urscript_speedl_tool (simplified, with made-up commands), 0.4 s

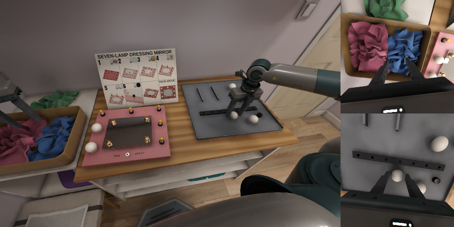R 341 533 456, 0 100 0, 99 0 13, 58. L -570 417 315, 0 100 0, 90 0 43, 60. Base. Head -19 49. Camera 573, 0 76 65, 100 0 0

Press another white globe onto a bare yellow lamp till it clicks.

right: speedl(in_tool([-0.002, 0.000, 0.007, 0.00, 0.00, 0.00]), a=5)
right: rq_move(139)
left: speedl(in_tool([0.000, 0.000, 0.000, 0.00, 0.00, 0.00]), a=5)
left: rq_move(136)
set_base([0.000, 0.000, 0.000])
set_head([0.00, 0.00])
